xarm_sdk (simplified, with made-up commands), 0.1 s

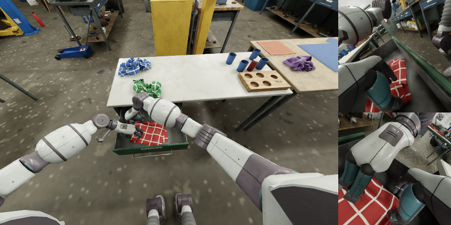R 614 204 678, 0 -15 -99, 0 99 -15, 51, tips 21 22 153, 30 94 155, 6 93 155. L 501 210 678, 0 -14 -99, 0 99 -14, 51, tips 21 -22 153, 30 -93 155, 6 -93 154. Base. Camera 178 -6 1445, 55 -5 -84, -9 -100 0
right.set_servo_cartesian([614.1, 203.6, 677.6, -171.6, 0.1, -179.9])
right.set_gripper_position(364)
right.move_thumb(21.2, 22.3, 153.3)
right.move_index(29.8, 93.6, 154.6)
right.move_middle(5.9, 93.5, 154.8)
left.set_servo_cartesian([500.6, 210.2, 677.7, -172.2, -0.1, 180.0])
left.set_gripper_position(362)
left.move_thumb(21.0, -22.1, 153.4)
left.move_index(29.8, -93.2, 154.9)
left.move_middle(5.9, -93.2, 154.4)
base.move(0.0, 0.0, 0.0)

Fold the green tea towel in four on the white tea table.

right.set_servo_cartesian([614.0, 203.3, 691.7, -172.4, 0.2, -179.9])
right.set_gripper_position(366)
right.move_thumb(21.4, 22.4, 153.3)
right.move_index(29.9, 94.0, 154.6)
right.move_middle(5.8, 93.6, 154.8)
left.set_servo_cartesian([500.5, 208.9, 692.0, -173.2, 0.0, 180.0])
left.set_gripper_position(361)
left.move_thumb(21.0, -22.3, 153.4)
left.move_index(29.8, -93.8, 155.2)
left.move_middle(5.6, -93.5, 153.8)
base.move(0.1, -0.2, 0.0)
